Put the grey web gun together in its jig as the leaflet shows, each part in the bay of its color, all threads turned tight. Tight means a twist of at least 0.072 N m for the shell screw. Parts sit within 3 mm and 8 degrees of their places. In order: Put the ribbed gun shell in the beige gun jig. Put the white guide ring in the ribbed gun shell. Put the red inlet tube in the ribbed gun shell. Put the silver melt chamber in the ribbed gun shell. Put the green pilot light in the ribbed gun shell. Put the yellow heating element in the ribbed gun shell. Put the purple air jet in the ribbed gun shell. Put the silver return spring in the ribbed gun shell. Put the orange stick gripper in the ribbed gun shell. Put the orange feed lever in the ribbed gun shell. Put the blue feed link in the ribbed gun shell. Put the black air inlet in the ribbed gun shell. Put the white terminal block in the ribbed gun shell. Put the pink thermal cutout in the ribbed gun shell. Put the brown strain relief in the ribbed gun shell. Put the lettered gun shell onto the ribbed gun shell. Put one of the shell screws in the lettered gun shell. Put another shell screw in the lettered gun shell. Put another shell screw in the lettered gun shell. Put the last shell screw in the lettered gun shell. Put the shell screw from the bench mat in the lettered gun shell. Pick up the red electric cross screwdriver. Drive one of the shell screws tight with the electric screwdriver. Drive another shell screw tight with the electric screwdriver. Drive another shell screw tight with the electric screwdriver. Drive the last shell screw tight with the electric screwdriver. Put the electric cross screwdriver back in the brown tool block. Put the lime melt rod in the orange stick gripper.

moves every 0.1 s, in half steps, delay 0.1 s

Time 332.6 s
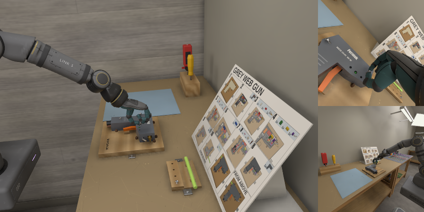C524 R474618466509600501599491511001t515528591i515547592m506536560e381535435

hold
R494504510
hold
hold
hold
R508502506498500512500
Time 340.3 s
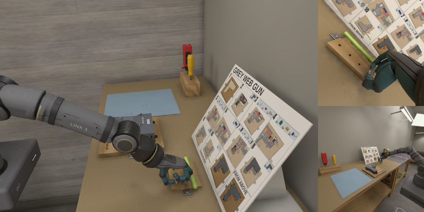C524 R503633403510599501599490511008t515525590i515554592m506536562e400559398

R500504500
Ri500495500
R502504500i501495500
Rt500499500i500497500
Rt500497500i500500499
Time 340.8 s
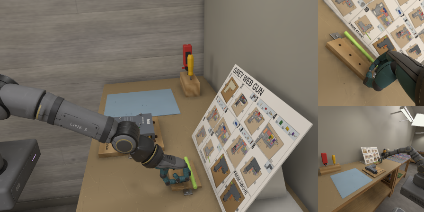C524 R503633403511599501599489510000t515529590i515548592m506536562e400559398

Rm500500499
hold
Rt500500501i500499500
hold
R500498500
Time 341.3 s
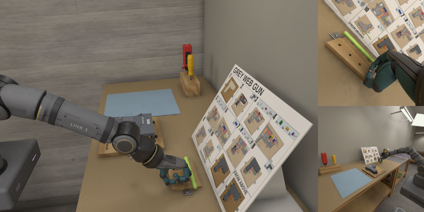C524 R503633403511599501599489510001t515528589i515548591m506536561e400559398

R500488500m500500499
R500480500
R500474500i500499500
R498474500t500501500
R500476500
